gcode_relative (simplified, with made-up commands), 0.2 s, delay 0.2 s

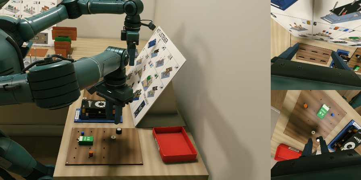R 446 -80 79, 0 1 -100, -73 68 0, 24. L 524 273 155, 0 0 -100, 0 -100 0, 110. Base. Camera 409 -849 584, 12 88 -46, 99 -9 7

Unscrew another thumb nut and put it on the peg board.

T1 G91 G1 X-3.9 Y35.3 Z2.5 A0.0 B0.1 C-24.4 S24.1
